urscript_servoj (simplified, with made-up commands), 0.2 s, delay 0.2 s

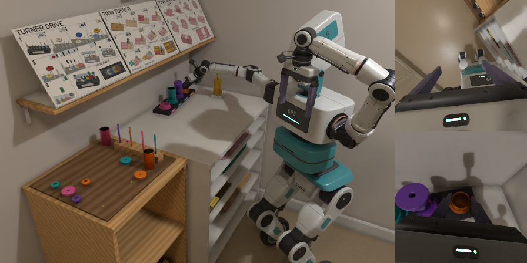R joints 95 111 -91 67 64 -53 -147, 216 -935 52, 24 -67 -70, -94 -34 0, 57. L joints 162 30 -108 92 -27 109 -117, 275 134 351, 0 0 -100, 0 -100 0, 128. Torso joints 246. Base. Camera 1142 981 876, -42 -77 -48, -88 47 0
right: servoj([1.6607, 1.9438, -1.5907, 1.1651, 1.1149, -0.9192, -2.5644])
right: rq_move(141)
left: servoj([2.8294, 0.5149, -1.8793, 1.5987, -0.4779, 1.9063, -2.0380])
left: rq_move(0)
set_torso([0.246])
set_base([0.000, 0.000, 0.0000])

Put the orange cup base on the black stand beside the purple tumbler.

right: servoj([1.6605, 1.9438, -1.5899, 1.1653, 1.1151, -0.9201, -2.5648])
right: rq_move(103)
set_base([0.000, 0.000, 0.0004])
